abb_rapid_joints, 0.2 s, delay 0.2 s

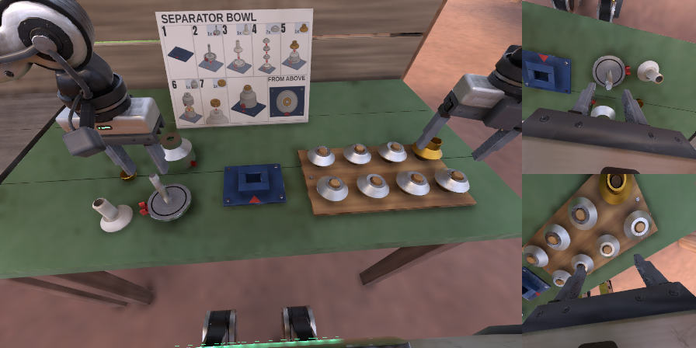R joints 113 78 -107 111 -83 94 -127, 378 -373 152, 0 1 -100, -35 -93 -1, 86. L joints 96 54 -88 123 -83 94 -111, 362 190 145, 0 0 -100, 0 100 0, 48. Torso joints 378. Base. Head -3 52. Camera 115 -3 424, 62 -3 -78, -4 -100 0
T_ROB_R: MoveAbsJ [113.5,78.4,-106.7,110.8,-83.0,94.1,-127.2], vmax, fine, tool0;
T_ROB_R: g_MoveTo 86.0;
T_ROB_L: MoveAbsJ [96.2,54.0,-88.1,122.7,-83.2,93.7,-110.9], vmax, fine, tool0;
T_ROB_L: g_MoveTo 47.6;
Set_torso [377.5];
Set_base [0.0,0.0,0.0];
Set_head [-2.6,51.7];

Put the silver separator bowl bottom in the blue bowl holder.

T_ROB_R: MoveAbsJ [107.6,84.0,-108.4,101.5,-88.4,88.5,-134.6], vmax, fine, tool0;
Set_base [-0.2,0.1,0.0];
Set_head [-2.5,51.6];
